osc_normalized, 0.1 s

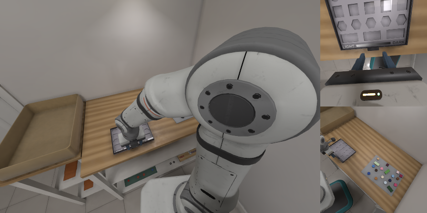R 308 246 857, 10 4 -99, 30 -95 -1, 52. Base. Camera 6 142 1408, 72 -7 -69, -9 -100 0

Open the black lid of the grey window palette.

[0.003, 0.001, -0.049, 0.000, 0.000, 0.000, 0.05, 0.000, 0.000, 0.000]
